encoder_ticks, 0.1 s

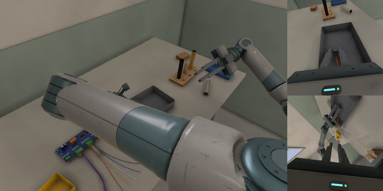R joints 47 8 -21 67 -83 98 65, 641 29 249, -32 90 -29, -63 -43 -65, 23. L joints 79 44 -128 71 12 25 -116, 723 272 30, 40 -67 -63, -86 -51 0, 27. Torso joints 797. Camera 12 425 759, 72 -17 -67, -20 -98 3
2580,2139,1813,2815,1100,3162,2790,23,2953,2551,590,2858,2180,2331,732,27,797

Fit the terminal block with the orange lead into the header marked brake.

2580,2139,1813,2815,1100,3162,2791,23,2940,2543,598,2846,2180,2330,730,27,796
